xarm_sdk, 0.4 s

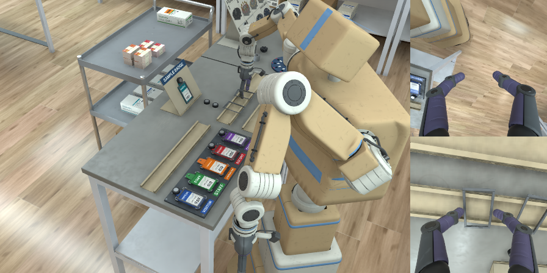R 97 -686 31, 0 0 -100, 51 86 0, 56, tips 0 -36 146, 0 36 146. L 324 332 226, 0 0 -100, 22 98 0, 53, tips 0 35 146, 0 -35 147. Base. Camera 492 925 1204, -9 -74 -66, -99 13 0
right.set_servo_cartesian([96.9, -685.6, 30.8, 179.9, 0.0, 149.1])
right.set_gripper_position(374)
right.move_thumb(0.0, -36.4, 145.8)
right.move_index(0.0, 35.8, 146.2)
left.set_servo_cartesian([324.1, 331.7, 226.0, 179.9, 0.1, 167.5])
left.set_gripper_position(360)
left.move_thumb(0.0, 35.3, 145.9)
left.move_index(0.0, -34.6, 146.7)
base.move(0.0, 0.0, 0.0)

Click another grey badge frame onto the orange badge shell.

right.set_servo_cartesian([96.7, -686.5, 31.1, 180.0, 0.0, 149.1])
right.set_gripper_position(217)
right.move_thumb(0.0, -23.8, 145.8)
right.move_index(0.0, 23.8, 146.2)
left.set_servo_cartesian([324.3, 331.7, 226.0, 180.0, 0.1, 167.5])
left.set_gripper_position(359)
left.move_thumb(0.0, 35.3, 146.0)
left.move_index(0.0, -35.3, 146.8)
base.move(-0.1, 0.1, 0.0)
